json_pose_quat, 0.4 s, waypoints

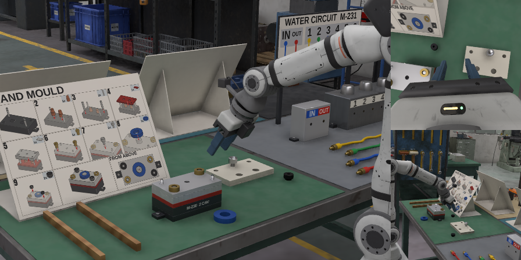R 516 64 108, 52 10 -85, 16 -99 -1, 46. Base. Camera -574 1113 624, 71 -63 -30, -66 -75 1
{"arm": {"position": [0.516, 0.064, 0.108], "rotation": [0.028, -0.958, -0.078, -0.275], "gripper": 0.046}, "base": [0.000, 0.000, 0.000]}

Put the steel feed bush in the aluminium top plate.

{"arm": {"position": [0.552, -0.037, 0.082], "rotation": [-0.008, -0.959, 0.030, -0.281]}}
